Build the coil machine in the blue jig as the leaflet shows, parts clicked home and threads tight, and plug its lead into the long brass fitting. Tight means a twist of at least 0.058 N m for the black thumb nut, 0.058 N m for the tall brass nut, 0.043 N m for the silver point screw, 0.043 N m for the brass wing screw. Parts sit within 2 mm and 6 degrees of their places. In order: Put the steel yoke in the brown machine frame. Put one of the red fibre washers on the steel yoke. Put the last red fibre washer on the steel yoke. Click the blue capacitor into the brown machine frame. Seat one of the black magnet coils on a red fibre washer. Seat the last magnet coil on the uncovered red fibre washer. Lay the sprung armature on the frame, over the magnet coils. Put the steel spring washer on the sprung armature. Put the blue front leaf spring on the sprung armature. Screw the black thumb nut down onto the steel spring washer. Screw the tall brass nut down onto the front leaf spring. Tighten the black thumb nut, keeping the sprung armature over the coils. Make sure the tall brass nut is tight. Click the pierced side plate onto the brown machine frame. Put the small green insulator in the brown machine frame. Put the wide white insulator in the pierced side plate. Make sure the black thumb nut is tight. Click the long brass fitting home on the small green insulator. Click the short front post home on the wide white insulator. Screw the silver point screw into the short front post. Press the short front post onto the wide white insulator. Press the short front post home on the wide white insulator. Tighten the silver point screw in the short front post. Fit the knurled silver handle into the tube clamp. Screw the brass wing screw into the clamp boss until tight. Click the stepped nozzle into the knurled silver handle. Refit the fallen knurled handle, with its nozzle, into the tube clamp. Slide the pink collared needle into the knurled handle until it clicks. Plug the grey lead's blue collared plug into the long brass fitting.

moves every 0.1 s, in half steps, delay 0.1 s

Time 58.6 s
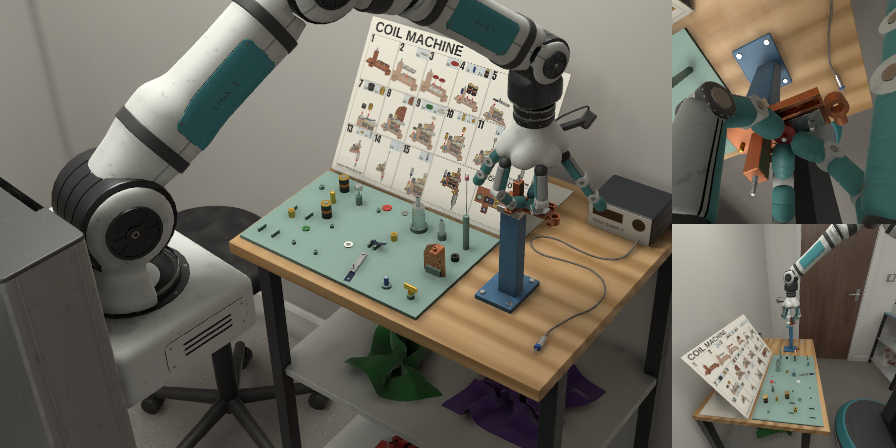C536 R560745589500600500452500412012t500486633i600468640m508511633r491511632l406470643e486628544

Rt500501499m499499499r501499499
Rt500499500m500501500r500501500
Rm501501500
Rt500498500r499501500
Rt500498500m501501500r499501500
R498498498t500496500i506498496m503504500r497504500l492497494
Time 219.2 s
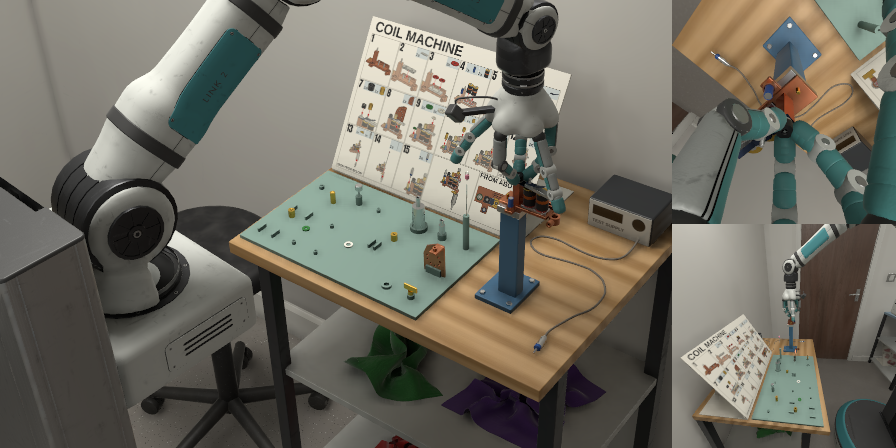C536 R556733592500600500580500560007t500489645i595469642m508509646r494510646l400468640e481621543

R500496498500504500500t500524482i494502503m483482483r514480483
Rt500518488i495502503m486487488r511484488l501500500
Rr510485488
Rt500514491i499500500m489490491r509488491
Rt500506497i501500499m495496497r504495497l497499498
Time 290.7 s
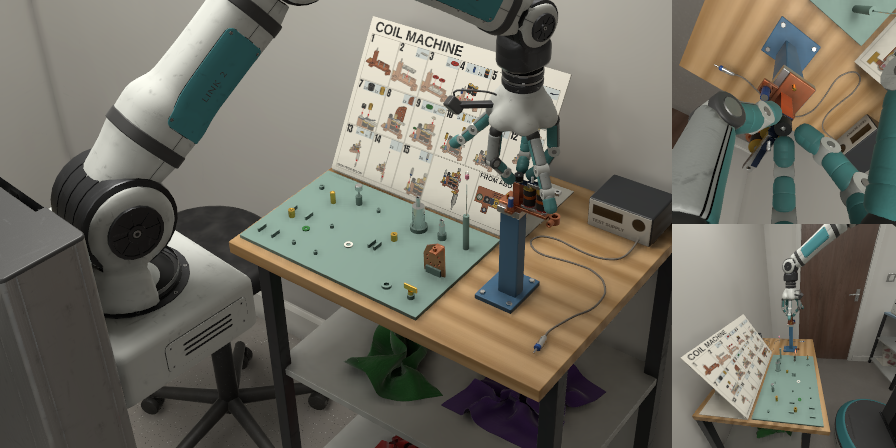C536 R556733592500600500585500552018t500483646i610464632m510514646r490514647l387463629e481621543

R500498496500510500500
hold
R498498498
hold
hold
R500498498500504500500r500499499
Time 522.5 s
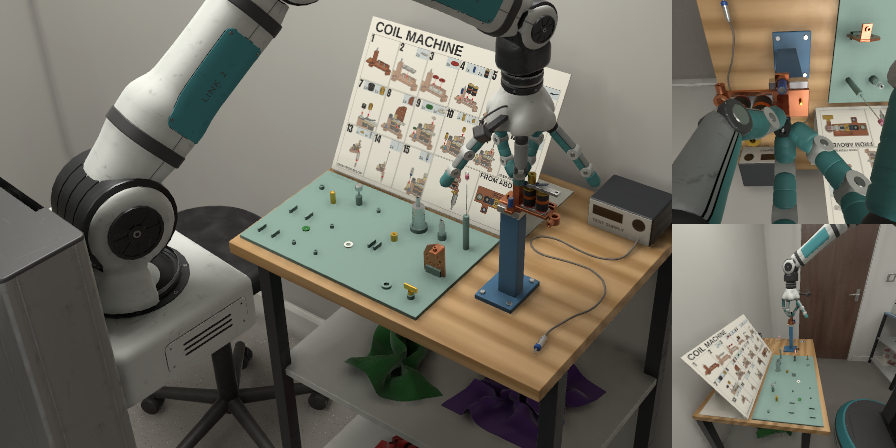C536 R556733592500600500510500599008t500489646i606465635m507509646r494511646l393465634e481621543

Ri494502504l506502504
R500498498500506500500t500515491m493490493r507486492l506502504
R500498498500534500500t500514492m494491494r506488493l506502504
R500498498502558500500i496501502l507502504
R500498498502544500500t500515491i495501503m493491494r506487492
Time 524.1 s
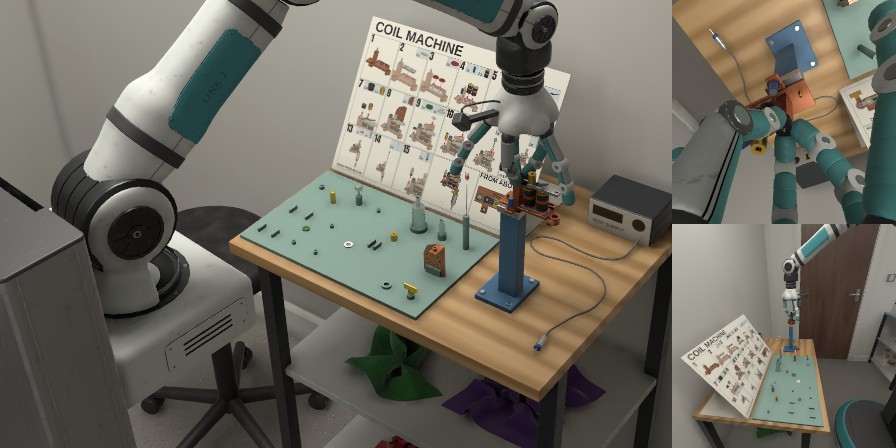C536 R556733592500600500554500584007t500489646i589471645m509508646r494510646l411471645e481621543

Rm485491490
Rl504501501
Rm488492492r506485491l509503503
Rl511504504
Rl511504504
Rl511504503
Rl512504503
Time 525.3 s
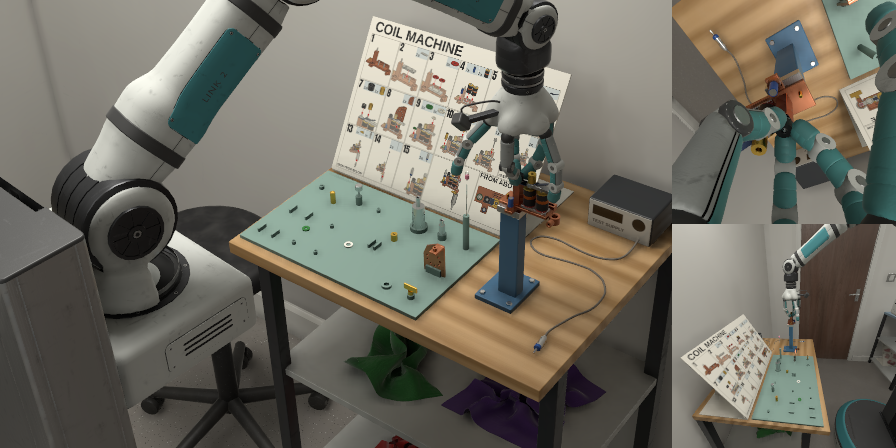C536 R556733592500600500553500585008t500489646i588471645m509508646r494511647l438479652e481621543

Rt500513492m492494495r504489494l507503500
Rt500504498m497498499r501497499l501501500
Rt500499500m500501500r500501500l498499500
hold
Rt500499499m500501499r499500499
Rr499500499
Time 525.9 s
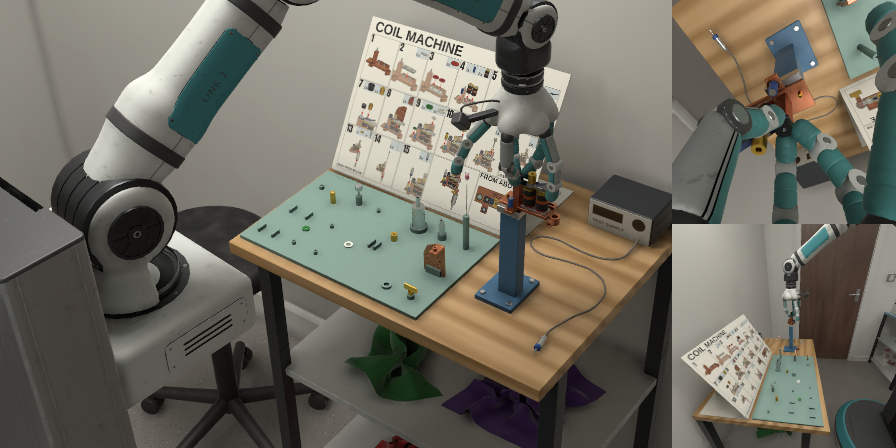C536 R556733592500600500554500584011t500487647i588471645m510509646r493513647l439479652e481621543

Rt500497500i509497496m501504500r497502500l485496497
Rt500492500i516495491m503507500r494505499l472492493
Ri514496492m503507501r495505500l461488485
Rt500495500i513496491r497503500l468490485
Ri510497492l478493486
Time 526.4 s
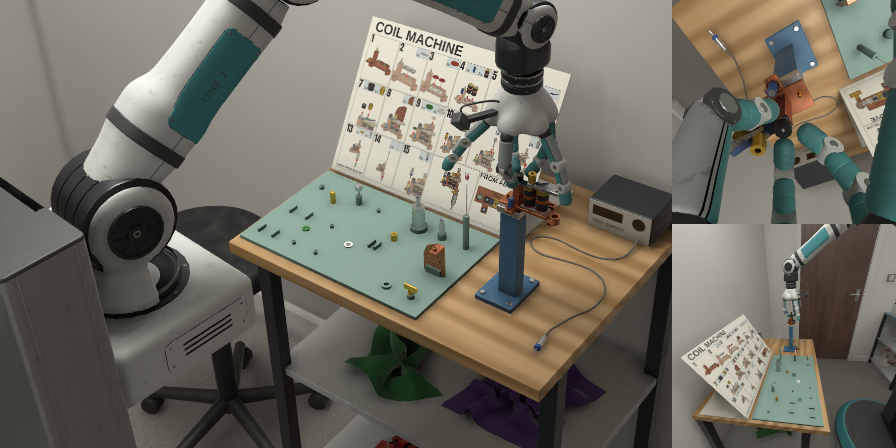C536 R556733592500600500554500584025t500479646i604466636m513516646r488517646l403468641e480621543

Ri508497493m500501500l486495490
hold
Ri503499498l495498496
hold
Rl499500499
hold
R500498498500496500500
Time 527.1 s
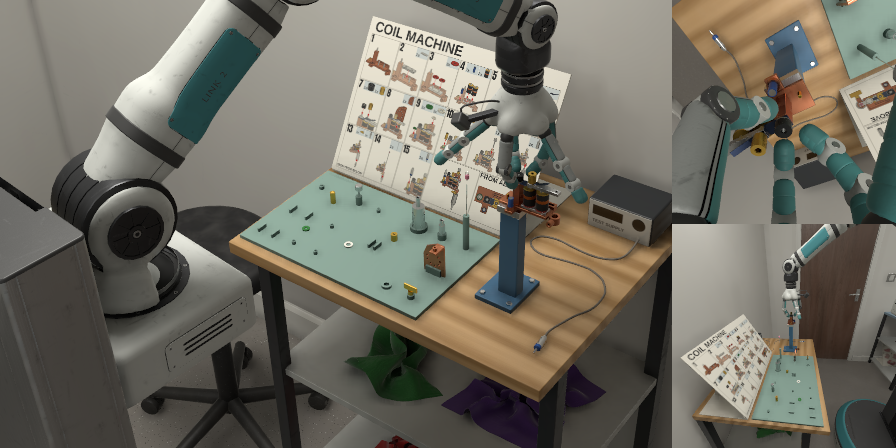C536 R556733592500600500554500584026t500479646i613463629m513517646r488517646l388463630e481621543

R498498502500482500500l498499498
R496498504502470500500
R496498504502464500500l498499498
R498498502500466500500l499500499
R498498504500478500500
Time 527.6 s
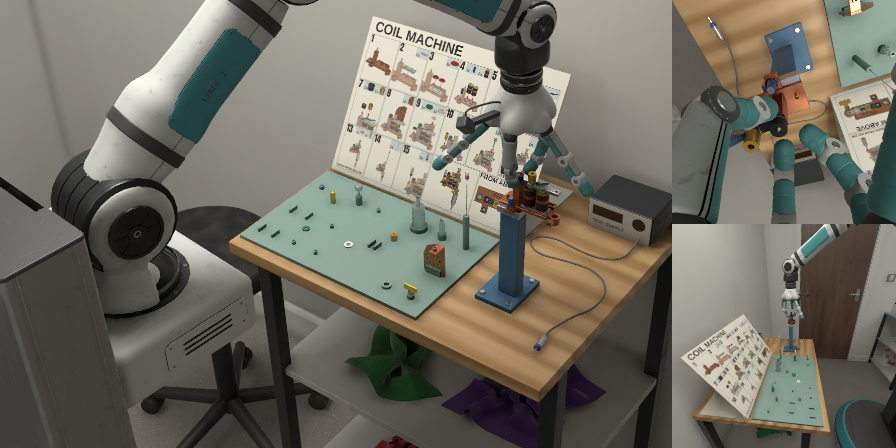C536 R555733593500600501534499594026t500479646i613463629m513517646r488517646l387463629e480621544

R500500504
hold
hold
R498498498
R500496500
R500498504
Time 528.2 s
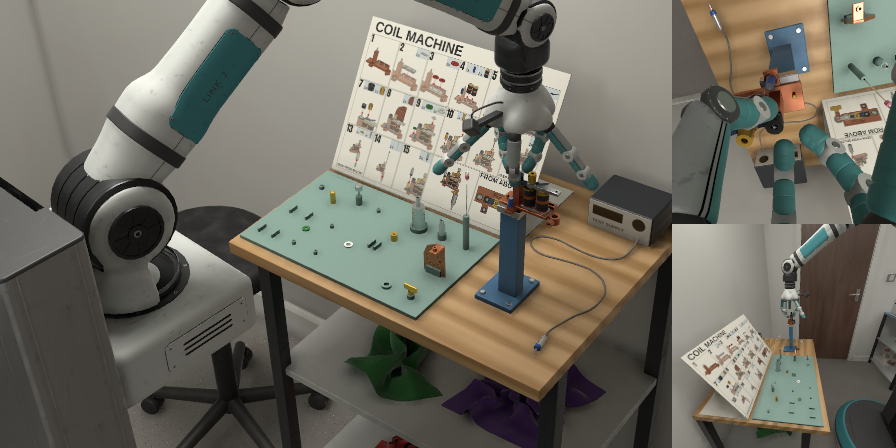C536 R556733594500600501528499596026t500478646i612463629m513517646r488517646l387463629e481622544

R500498506
R500498506t500501500
Rt500503500
Rt500504499
Rt500505498
Rt500505498
Rt500506498
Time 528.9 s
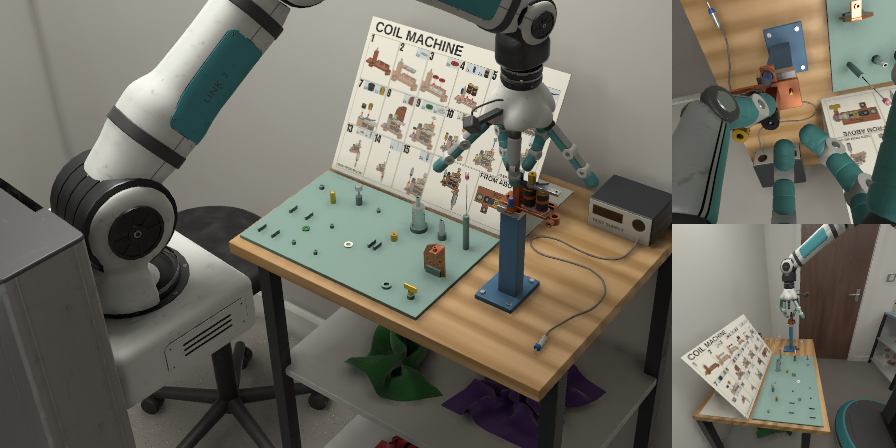C536 R556733595500600500528500596028t500476648i612463629m513517646r488517646l387463629e481622545

R502498504t500506498
R502498506
R503498508t500507497
R503498508t500508496
Rt500510496
Rt500511495
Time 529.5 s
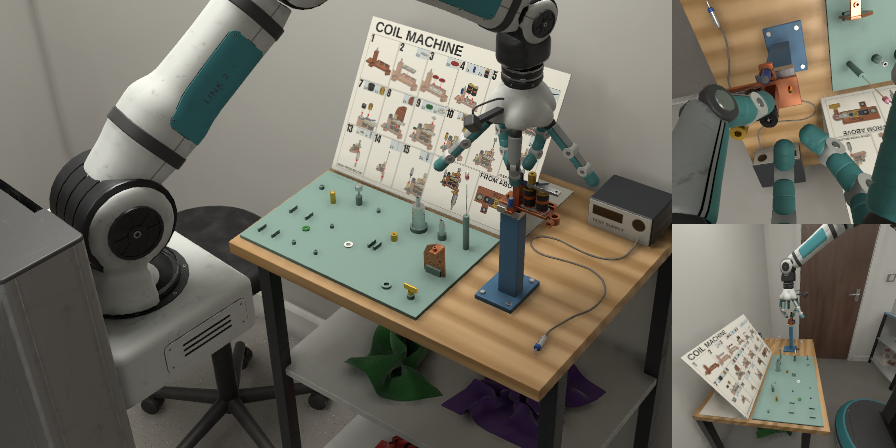C536 R556733596500600500528500596029t500474648i612463629m513517646r488517646l387463629e481623545

Rt500513495
Rt500513494
R502498506t500514494
R503498508t500515493
R503498512t500516493
R505498514502500498500
R505498516t500517492
Rt500519491
Rt500520490
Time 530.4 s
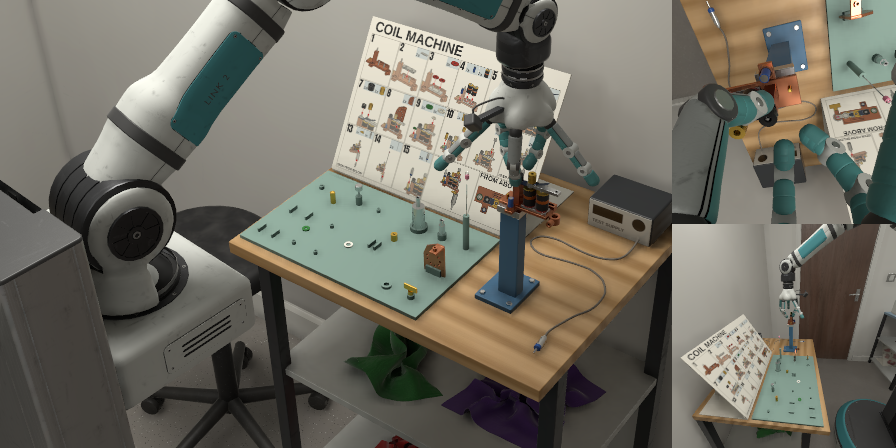C536 R556733596500600499528501596030t500473649i612463629m513517646r488517646l387463629e482624546

Rt500522490
Rt500523489
hold
R505498516t500524488
R507498518t500525487
R507498520t500526486
R507498522t500527486
Rt500528485
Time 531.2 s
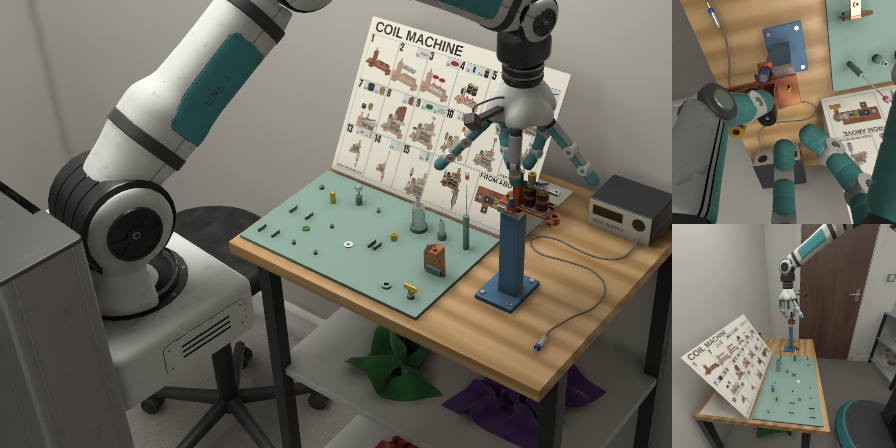C536 R556733596499600499528501596030t500473649i612463629m513517646r488517646l387463629e482625546

R507498522t500530484
hold
Rt500531483
Rt500532482
R508498524
R508498526t500532481
R508498528
R510498529t500533480
hold
R510498527
Rt500534479
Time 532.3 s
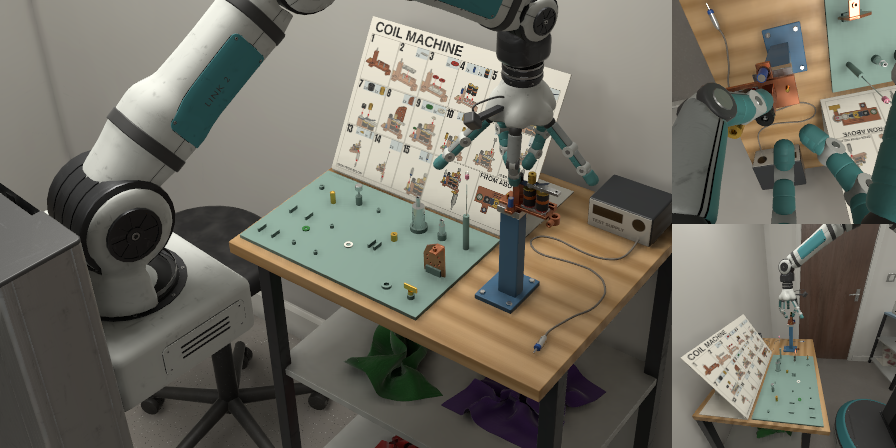C536 R556733597499600498528502596030t500472649i612463629m513517646r488517646l387463629e482625547

hold
hold
R517494511
R514494505
R514494501
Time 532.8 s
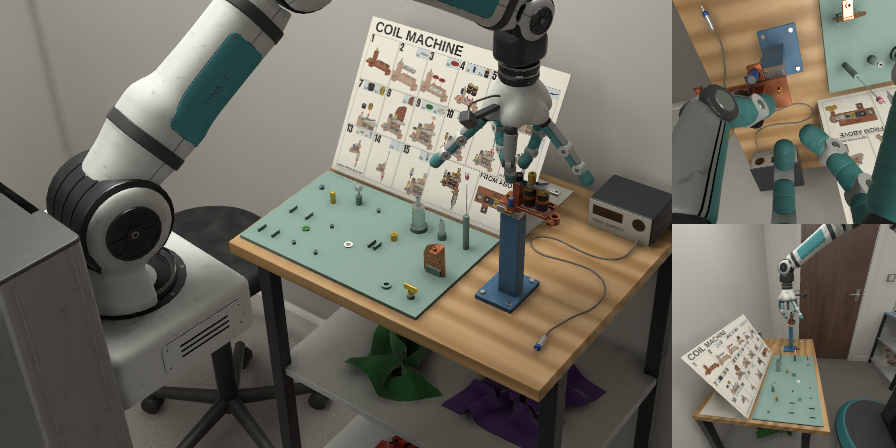C536 R555734598498600498529502596028t500476647i612463629m513517646r488517646l387463629e482625547

R514492501
R512492499
R512490497t500525483
R512490495t500523484
R512488495t500520486
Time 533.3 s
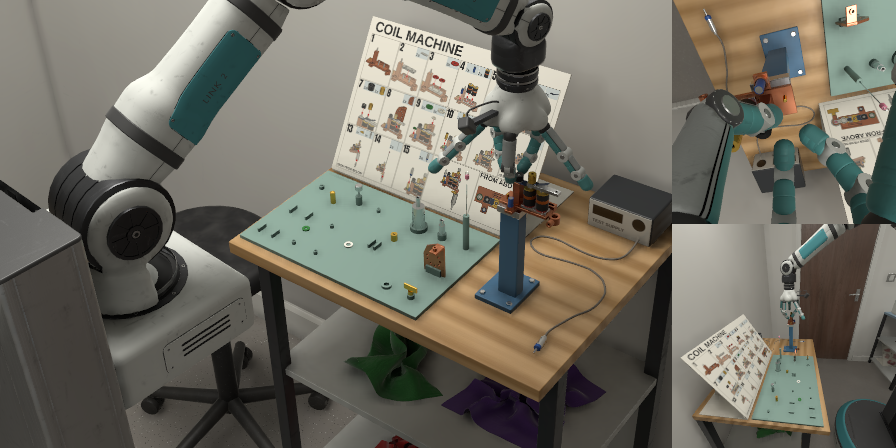C536 R554734595499600499529501596021t500486643i612463629m513517646r488517646l387463629e481623545

R512488493t500517488
R510488493t500513490
R505496490t500494504
Rt500481513
Rt500479513
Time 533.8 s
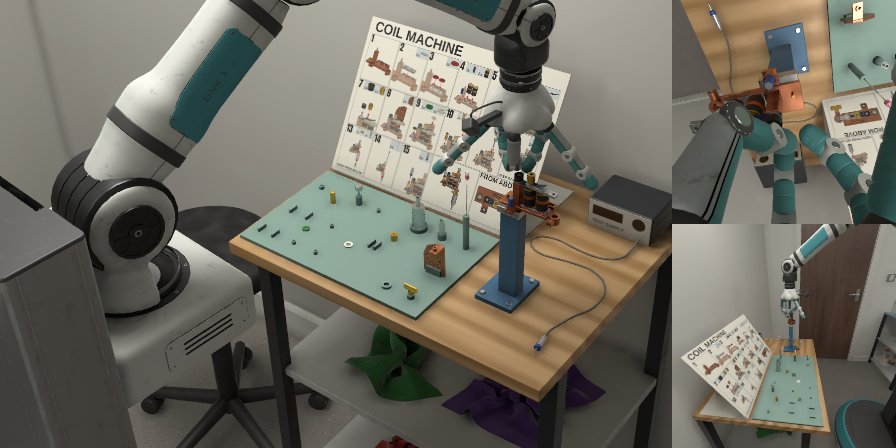C536 R556733594500600501528499596013t500499635i612463629m513517646r488517646l387463629e480621544

R496498496t500479512
Rt500477512
Rt500477511
Rt500477510
Rt500474510m500501500
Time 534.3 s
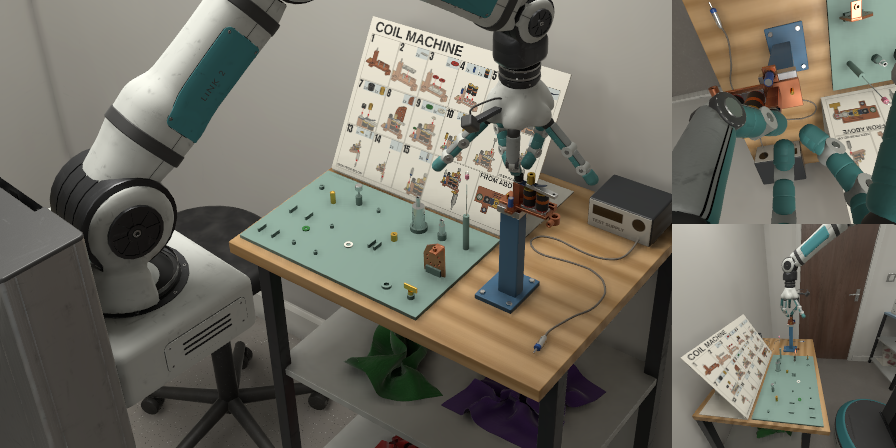C536 R555732595501600501528499596019t500489641i612463629m513517646r488517646l387463629e480621544

R497506492t500472511r499501500
R498502494t500473510
R500500496t500484506
R500486500t500509497
R500486494t500515495
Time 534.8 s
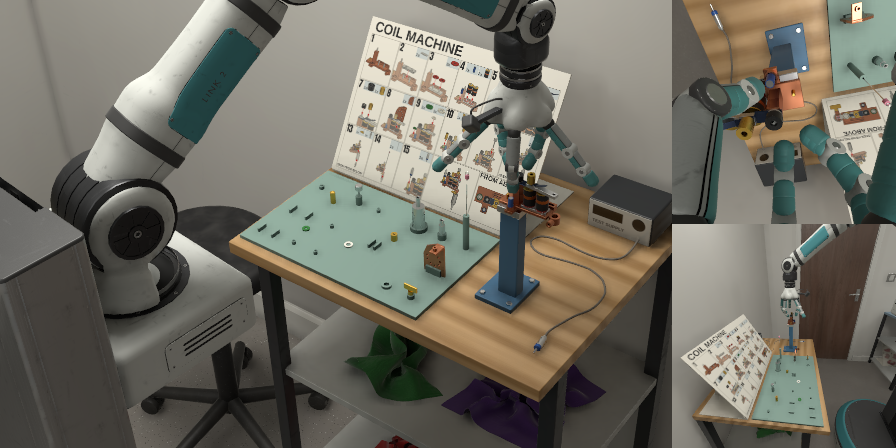C536 R556732594500600500528500596039t500461652i612463629m513518647r487518646l387463629e480621544

R501490484t500513496
R501494484t500507498
hold
hold
R500504498500484500500
